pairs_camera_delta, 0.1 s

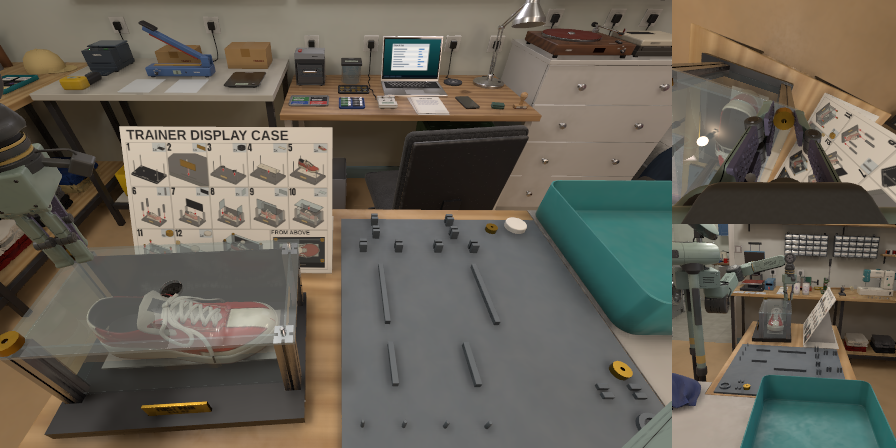R -399 34 481, 1 75 66, -38 -61 70, 24. Base. Head -29 41. Camera 534, 0 -75 -66

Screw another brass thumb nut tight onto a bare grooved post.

position x=+0 y=-1 z=-1 rotation rx=+0.5 ry=+20.6 rz=+18.2 grip=-9 | base forward=+0 left=+0 turn_left=+0.0
